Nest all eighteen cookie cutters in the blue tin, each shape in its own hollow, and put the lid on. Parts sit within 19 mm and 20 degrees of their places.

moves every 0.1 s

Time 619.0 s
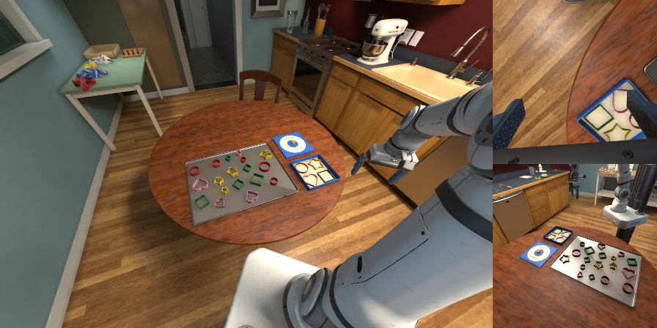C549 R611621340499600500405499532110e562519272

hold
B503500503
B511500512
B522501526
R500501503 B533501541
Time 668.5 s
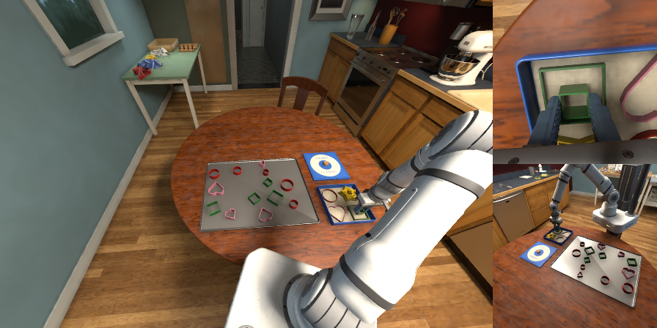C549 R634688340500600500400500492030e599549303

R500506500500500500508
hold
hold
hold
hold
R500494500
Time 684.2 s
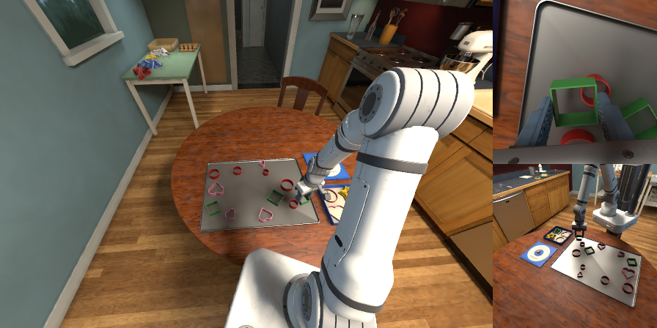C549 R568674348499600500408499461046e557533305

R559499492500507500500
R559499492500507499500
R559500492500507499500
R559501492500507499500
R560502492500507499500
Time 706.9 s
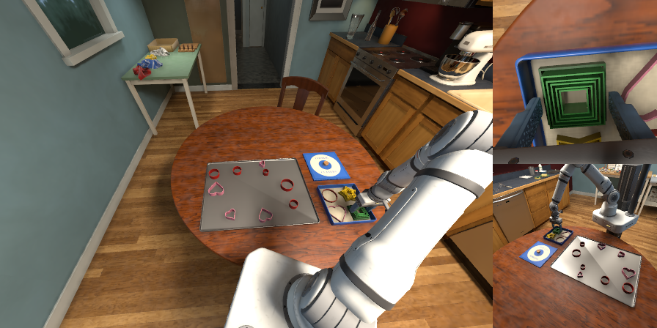C549 R634686340500600500400500492071e599548303

R494475503500500500496
R486479508
R475488514
R464495521500499500496
R456499525
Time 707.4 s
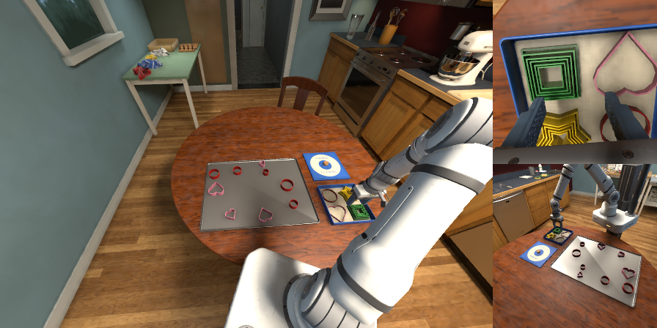C549 R625678345500600500400500492063e590542303

R451500527500499500496
R450500528
R450500528500499500496
R451500528
R450500528501500501496
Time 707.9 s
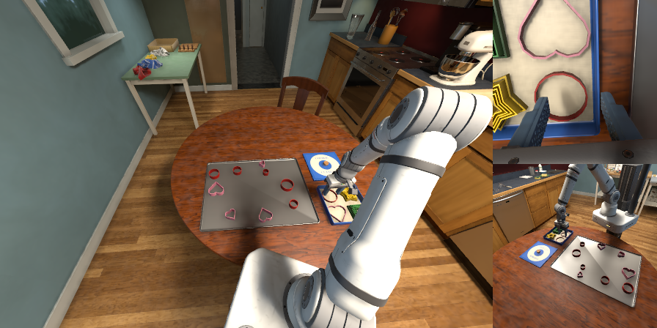C549 R600678359501600500400501490055e576542311

R450499528501500501500
R450499528500499501496
R451500528500499500500
R451500528
R451500527
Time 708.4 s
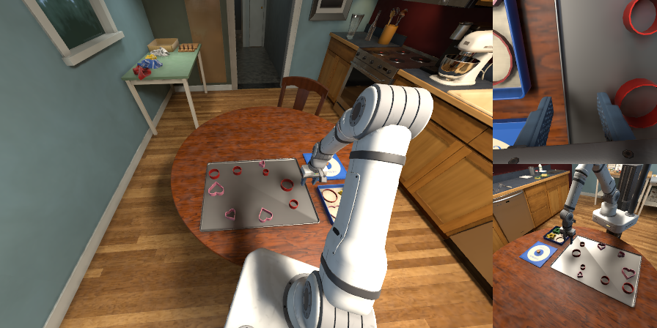C549 R574678372501600500401501490047e562543318

R450500528
R450501528500499501500
R451502528500499501497
R451504528
R451506528
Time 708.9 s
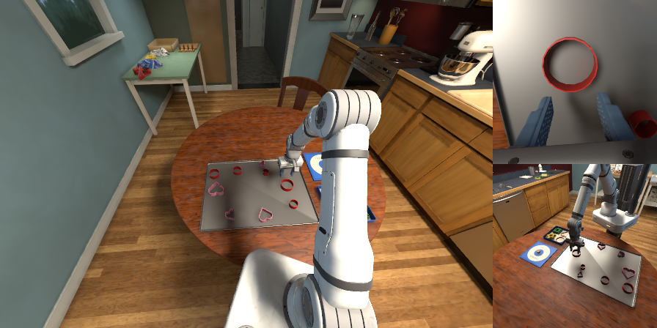C549 R552679385500600500401500489047e548549325

R451508527501499500500
R455508525
R461507522
R473505516
R483504510
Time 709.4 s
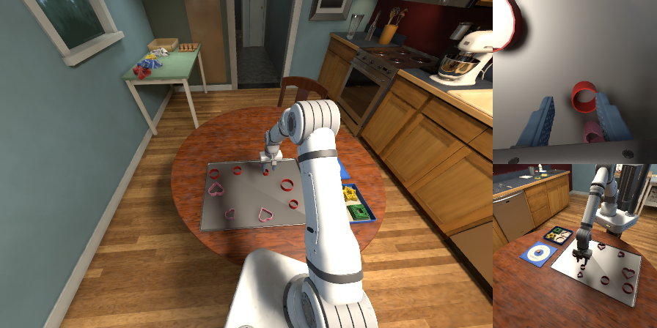C549 R528683397501600500401501488044e537558331

R492501504
hold
hold
hold
hold
R500506500500499500500
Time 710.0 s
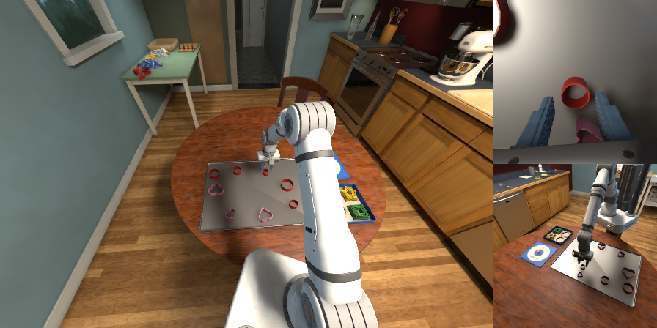C549 R526683399500600501401500488044e535559332

R500512500500498500496
R500515500
R500512500
R500507500
R500502500500500500496
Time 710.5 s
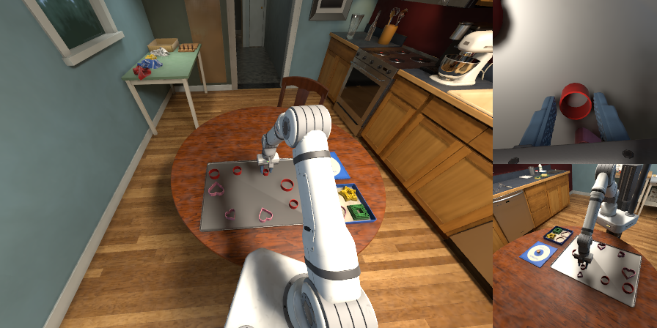C549 R526689399500600500401500486040e535562334

hold
R500499500500500500496
hold
R500500500500500500496
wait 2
R500494500
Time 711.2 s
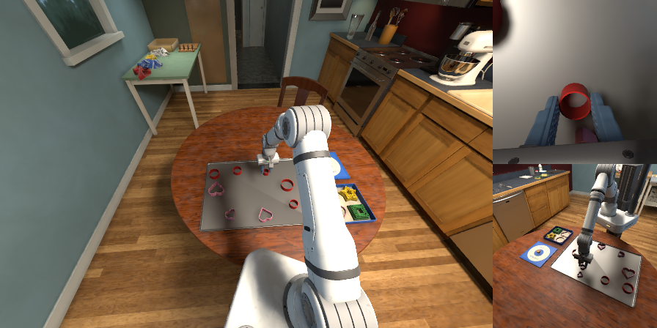C549 R526689399500600500401500486033e535562334

R501486500
R502475499
R504468497500501500500
R512470494500502500500
R523479489500503500500
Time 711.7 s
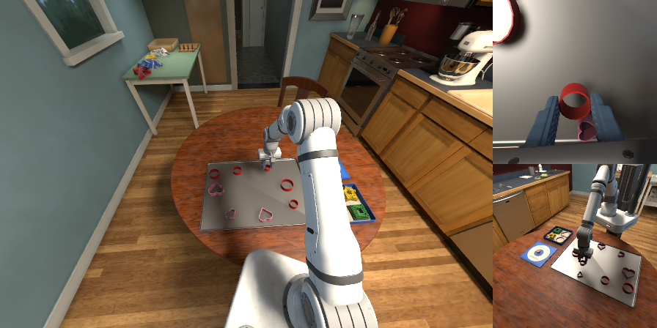C549 R528677398500600501401500488033e537554329

R536490483499503500500
R545497479499504500500
R551500476500504500500
R553500475500504500500
R553499475500503500500
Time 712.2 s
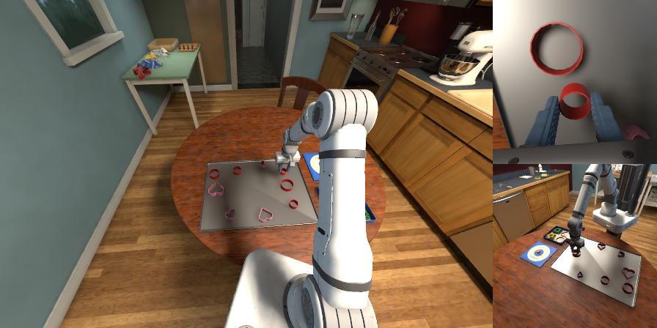C549 R550675388500600501400500494033e549547324

R553500475500503499500
R553500475500504499500
R553500475499504500500
R553501476499504500500
R553503475500504500500
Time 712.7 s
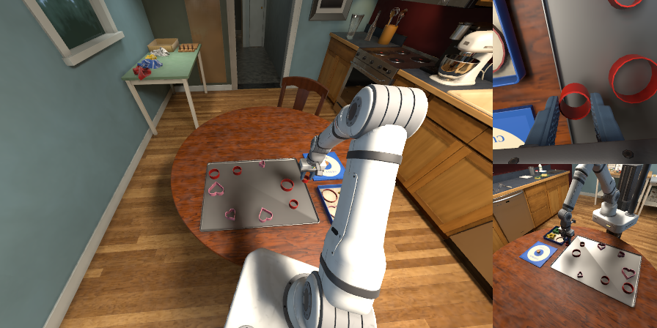C549 R578675376499600500400499500033e564543318

R552505475500503499500
R552507475500503499500
R548508478500503499500
R541507481500504500500
R529505486500503500500
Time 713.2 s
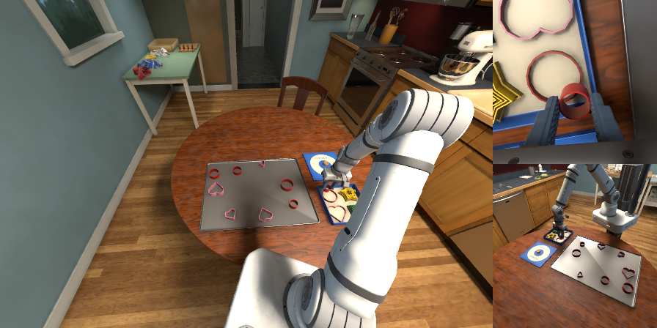C549 R602678364500600501400500506033e578544313

R519503491500503499500
R509501496
hold
hold
hold
R500506500499500501500
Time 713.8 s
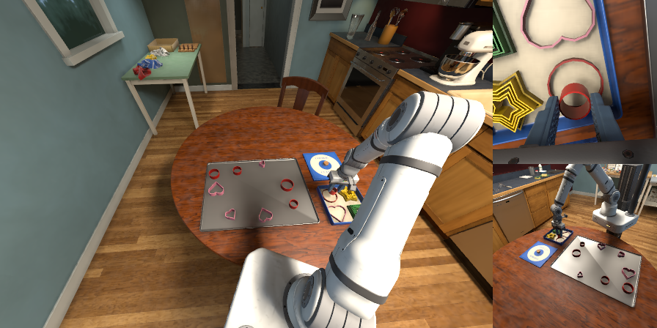C549 R607679362501600501400501509033e580545313

R500513500
R500519501
R499520500
R499516500
R500512500500500500510
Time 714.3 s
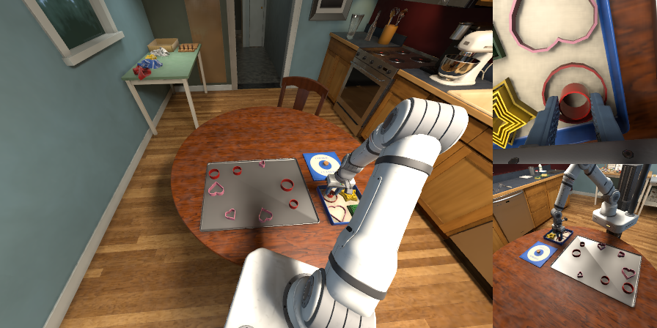C549 R607687362500600500400500509033e583550317

R500506500500500500508
hold
hold
hold
hold
R500494500
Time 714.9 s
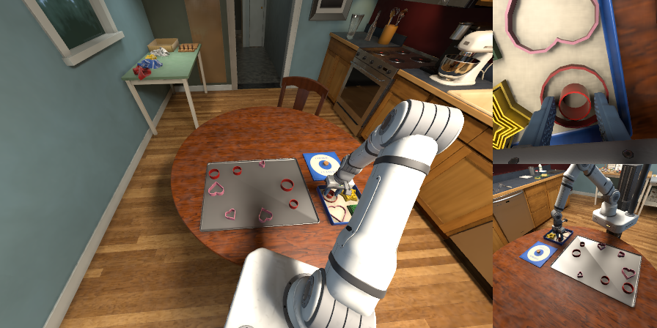C549 R607689362500600499400500509041e583551318

R500487500
R498478499501500500500
R494474498501500500512
R485478496
R474486493
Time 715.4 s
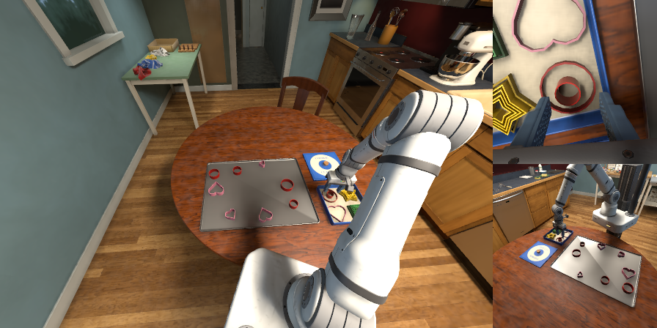C549 R603678361500600501400500509053e579544313

R461495489499499500500
R453499487
R448502486
R448504486
R447507486
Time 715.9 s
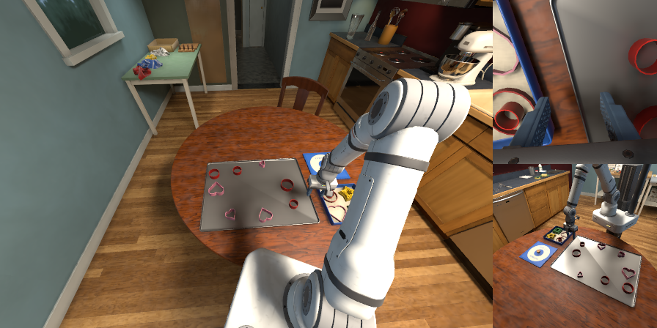C549 R579679354500600500400500508053e567538311

R448509486500499501500
R452509487
R459508488
R470506492
R481504495
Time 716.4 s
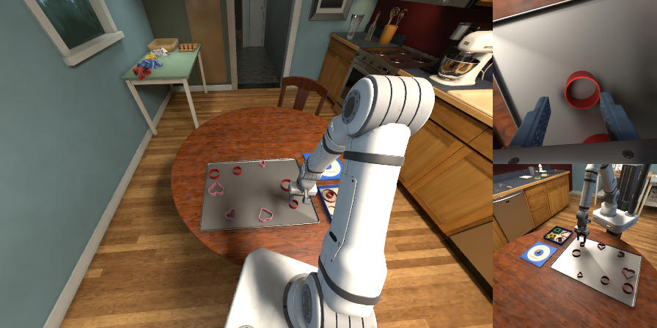C549 R559683349500600500400500508053e555537313

R492501498
R498500499
hold
hold
R499506500
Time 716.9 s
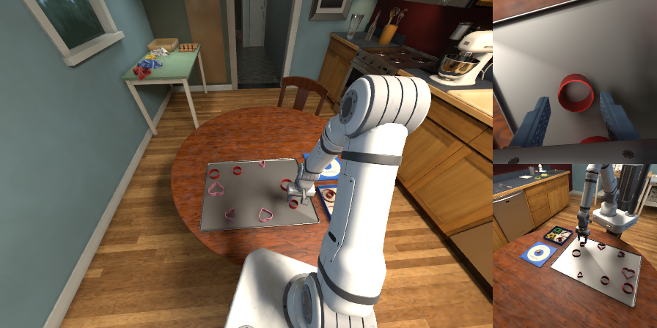C549 R558683348500600500400500508053e554537313

R499511499500499500496
R499514500
R500511500
R500507500501500500496
hold
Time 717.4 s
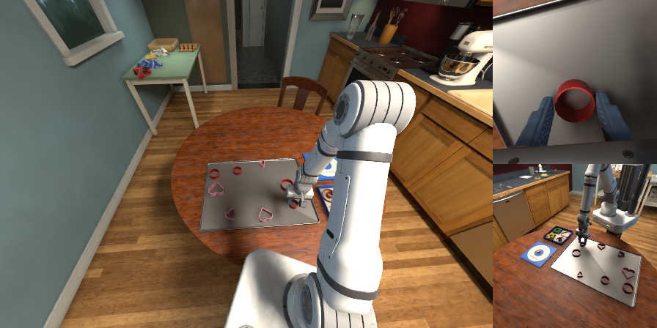C549 R557688348500600500400500507045e554541317

R500500499500500500496
hold
R500500500500500500496
hold
hold
R500494500
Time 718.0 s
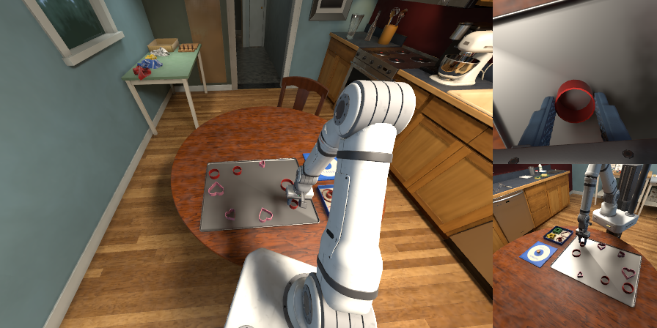C549 R558688348500600500400500507042e554541317

R500486500
R501475500
R504468501
R513471503
R524479506499501500500
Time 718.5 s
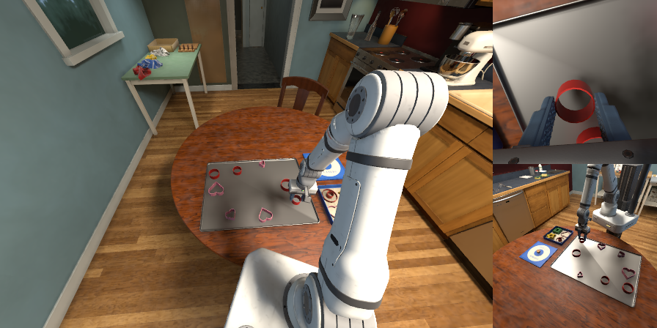C549 R560677349500600501400500507042e555534308

R537490510
R547497513
R552502514
R554503515
R555505515501501499500
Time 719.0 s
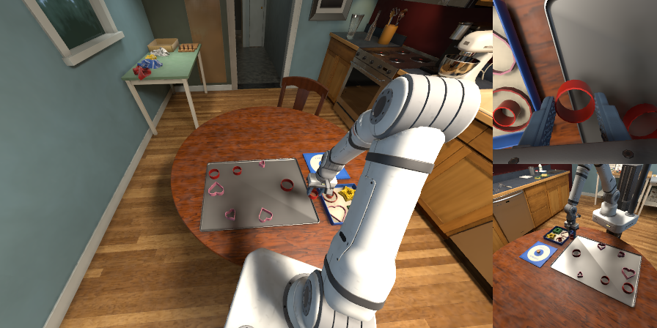C549 R582675355499600500400499507042e567536309

R554507514
R549508513
R542507511
R531505508
R519503505500501499500
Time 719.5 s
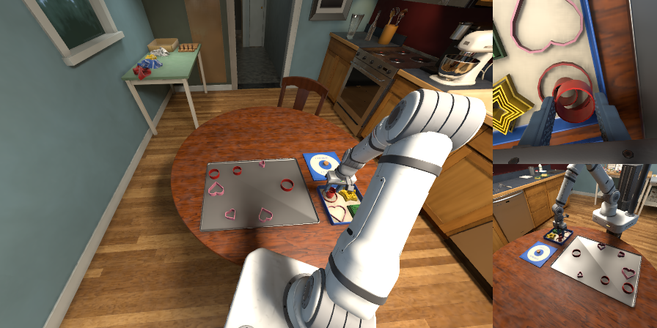C549 R605678361499600500400499508042e579544312

R508501503
hold
hold
hold
R501504500
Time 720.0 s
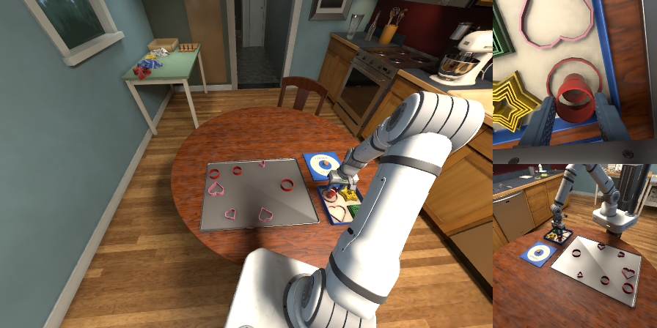C549 R607679362500600500400500509042e580545313

R501508500500499500500
R501512500
R500513500
R500514500
R500514500
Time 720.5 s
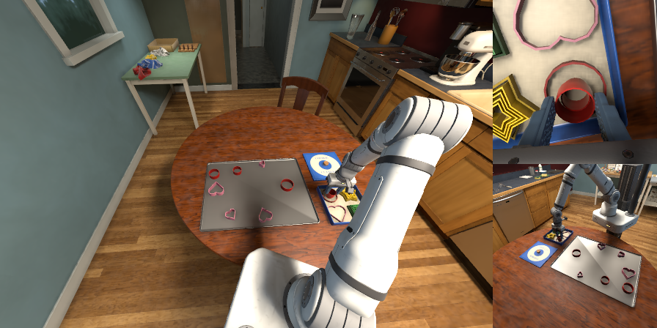C549 R607684362500600500400500508042e582548315

R500513500
R500509500500500500510
R500504500500500500508
hold
hold
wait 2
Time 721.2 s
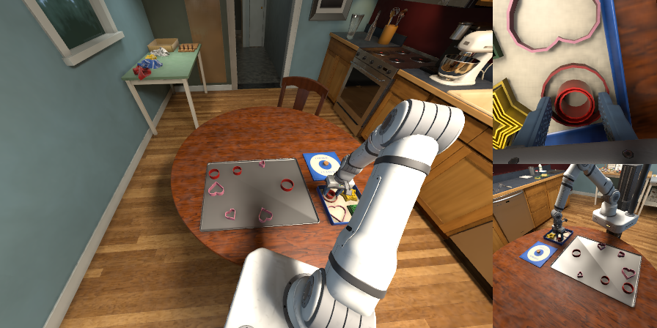C549 R607688362500600500400500508050e583551317

R500495500
R500488500
R498479500
R494474501500500500512
R483479505
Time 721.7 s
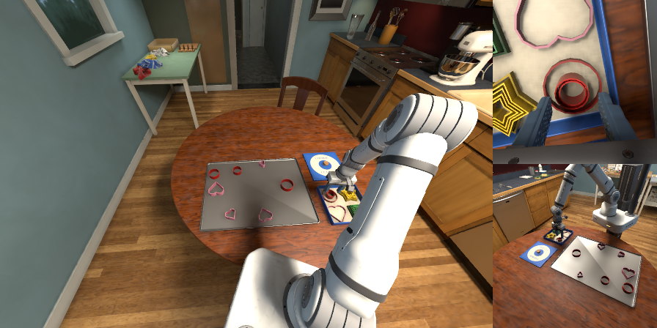C549 R606680363500600500400500508050e581546314

R472488509
R459496514
R450498517500501500500
R444499518
R443500518
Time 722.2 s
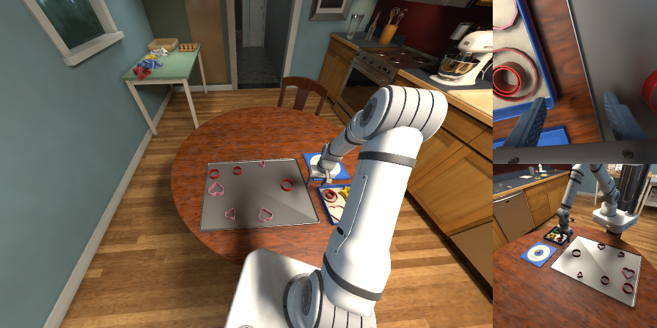C549 R583678370501600500400501509062e568543316

R443500519
R443500519
R443500519
R443500519
R443500519500501501500
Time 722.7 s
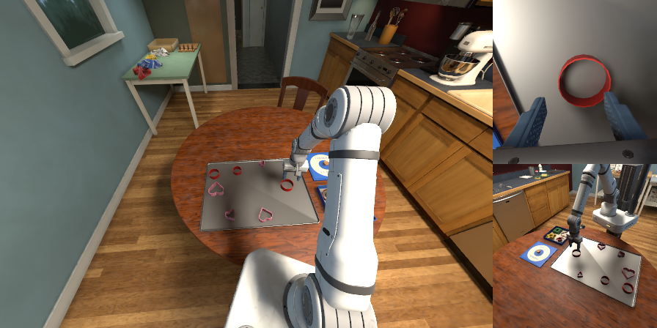C549 R554678379501600500400501509062e552545321

R443500518
R443499519
R443499519
R443500519
R444501518
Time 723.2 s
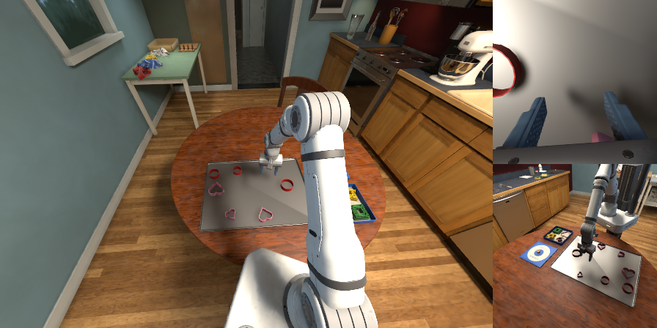C549 R525678388500600500401500510062e536550325

R444502519501501500500
R443504519
R443506519
R444508519
R449509517
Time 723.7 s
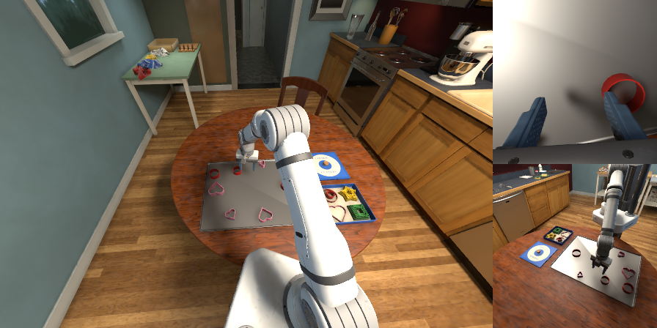C549 R496681397501600500401501511062e521560330

R455508514
R468505510
R480503507
R492501503
R497500501
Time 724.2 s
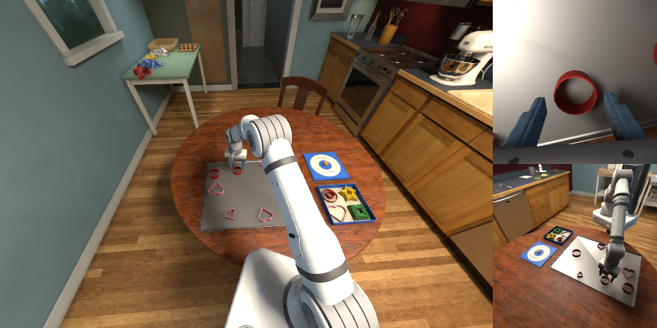C549 R484683401500600500401500511062e513568332

hold
hold
hold
R501505500500501500500
R501511500500501500496
R500514500
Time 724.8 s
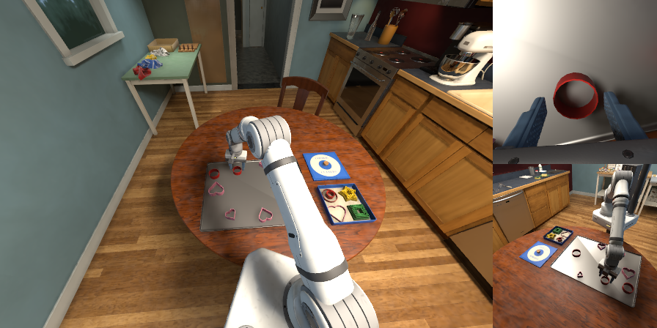C549 R484686401500600500401500512062e513569333

R500512500
R500507500500500500496
R500503500500500500496
R500500500500500500496
R500499500500500500496
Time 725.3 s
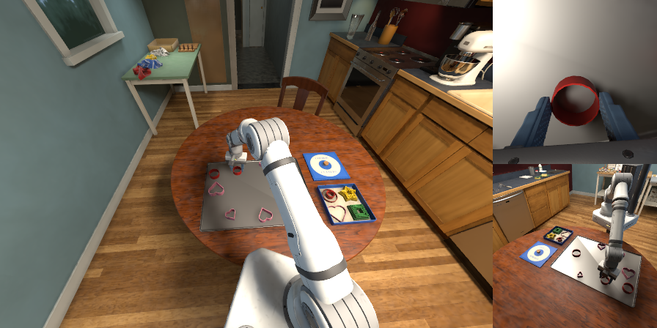C549 R484689401500600500401500512050e512571334

R500500500500500500496
R500500500
hold
R500500500500500500496
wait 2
R500494500
R500486499
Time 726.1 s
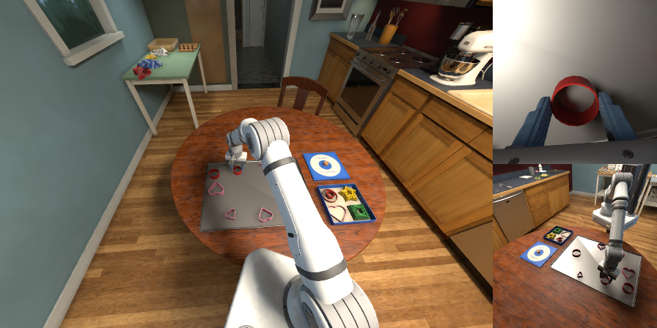C549 R484687401500600500401500512050e512571333

R502474499
R505467498
R514470496
R524479492
R538489487
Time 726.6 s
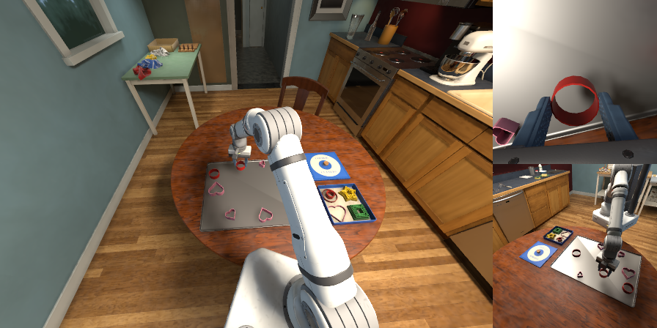C549 R491675399500600500401500512050e517561329

R548496483
R555500481
R557500481
R558500481
R558500481500499500500
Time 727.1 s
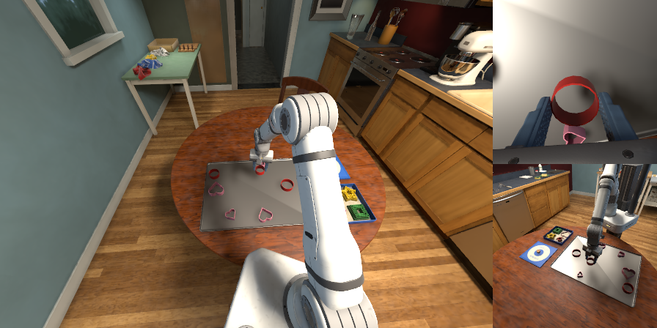C549 R519674390500600500401500512050e531550325

R558500481
R558500481
R558500481
R557500481
R557500480
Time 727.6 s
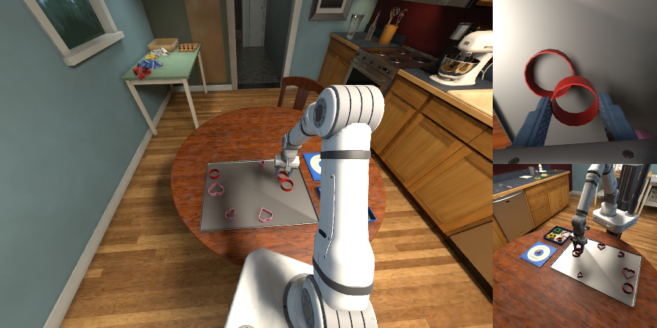C549 R548675381499600500401499511050e546544321

R557499481
R558499481
R558500481
R558501481
R557503481499499499500
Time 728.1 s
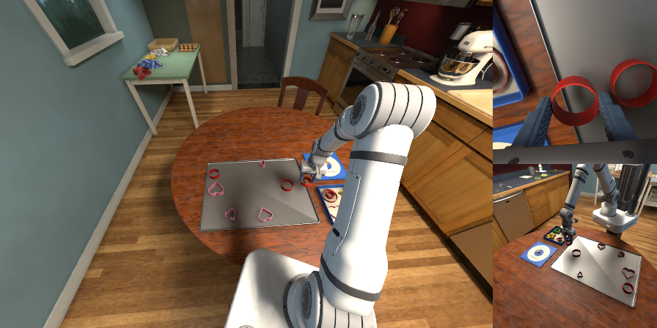C549 R578675372499600501401499511050e562542316

R557505481
R556507481
R552507482500500500500
R545507485
R533505489
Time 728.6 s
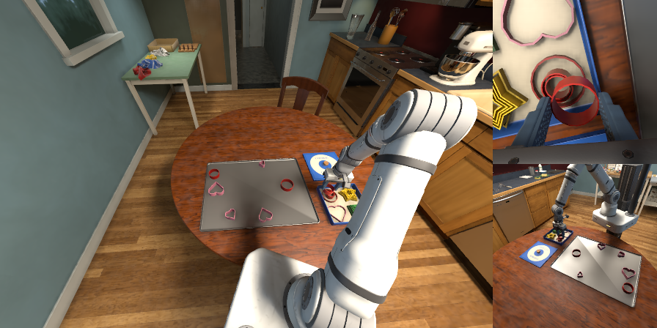C549 R604678364499600500401499510050e578544313

R520503494
R509501497
hold
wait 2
R500501501500499500500
R500504501
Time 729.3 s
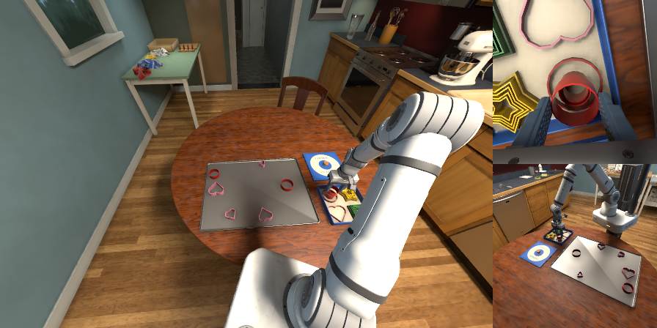C549 R607679363500600500400500510050e581545313

R500506501
R500508500
R500509500
R500510500
R500509499
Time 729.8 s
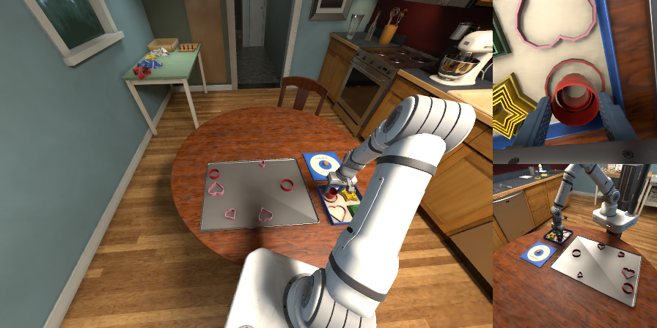C549 R607683363500600500400500509050e582548315

R499508498
R499508498
R500509500
R500508500
R500507500500500500510
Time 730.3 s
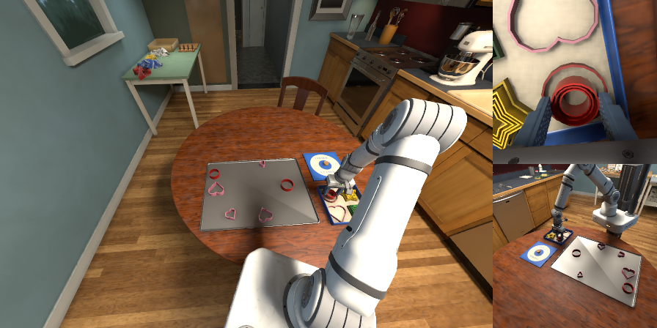C549 R607687362500600500400500509050e583550317

R500504500500501500508
hold
hold
hold
hold
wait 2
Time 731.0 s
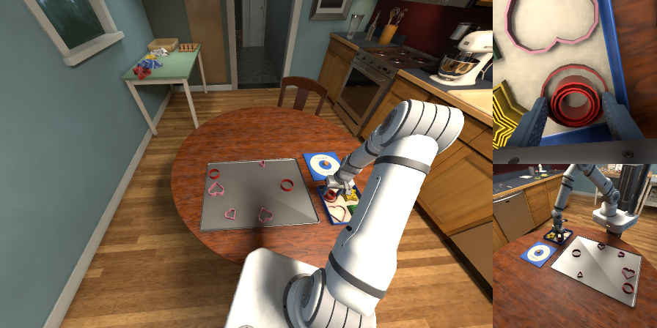C549 R607689362500600500401500510058e583551318

R500494499
R499487499
R497478500
R493474501500500500512
R484479504
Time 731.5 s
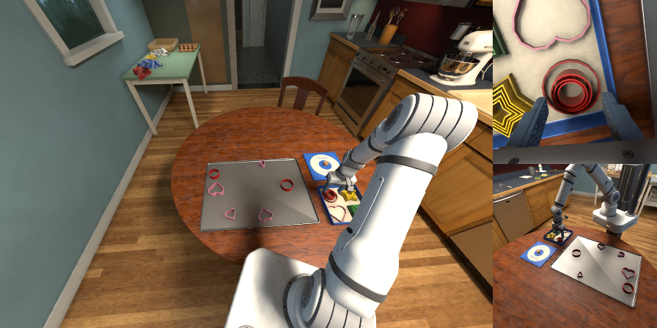C549 R605680363500600500401500510058e581546314

R472487506
R459495509
R450498511500501500500
R445500512
R444500513
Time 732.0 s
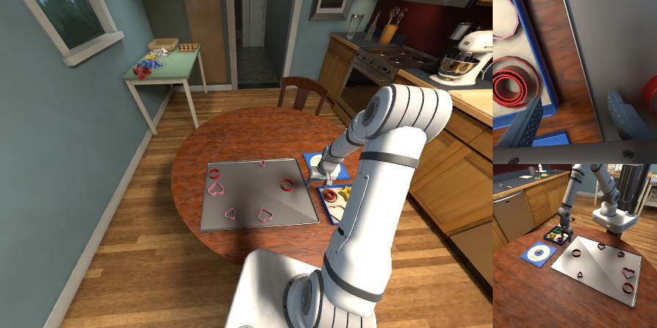C549 R583678367500600500401500511070e568542315

R444500513
R444500513
R444500512501501501500
R444500512
R444499512500501500500
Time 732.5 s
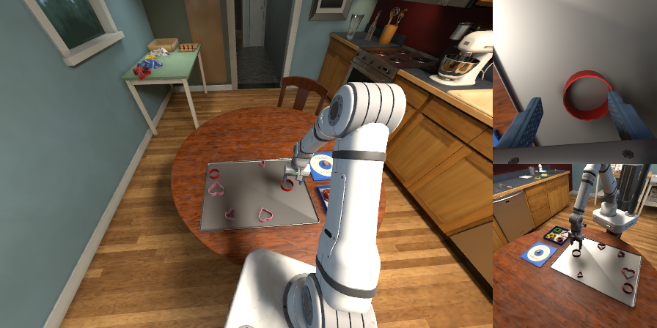C549 R554678373500600500401500512070e553542319

R443499513
R443500513
R444500512500501501500
R444500512
R444499512
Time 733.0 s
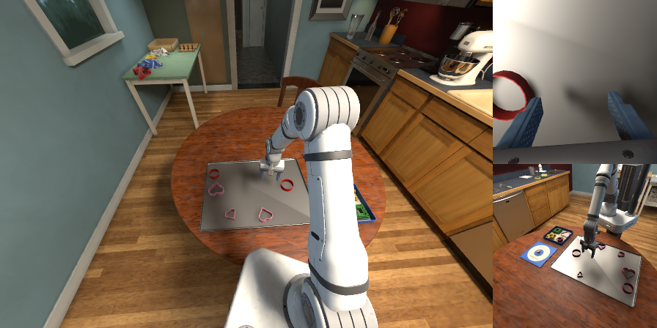C549 R526678379500600500401500513070e537545321

R444500513
R444500512501501500500
R444500513
R444499512
R444500513500500501500
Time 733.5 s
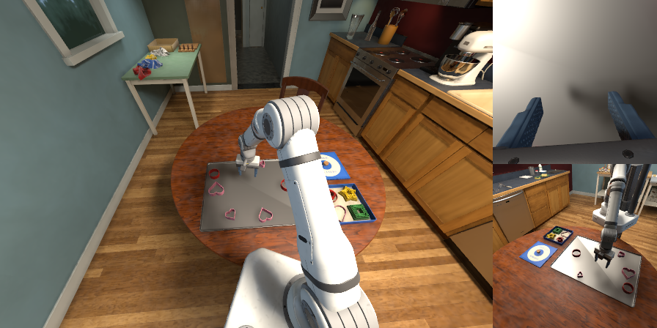C549 R497678385501600500401501514070e521551323

R444501513500501501500
R444502513
R443503512
R443506512
R445509512500501500500
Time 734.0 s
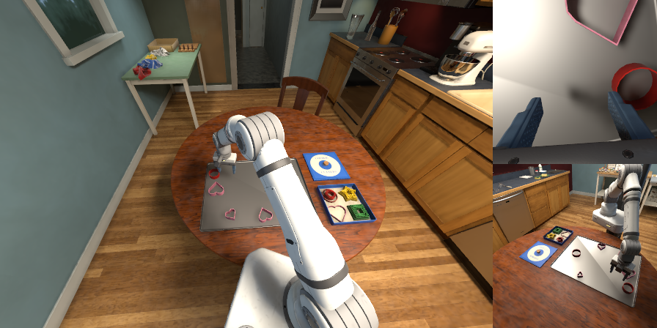C549 R468680391500600500401500515070e506563326

R450509512
R457508510
R469505507
R480503504501501501500
R491501502
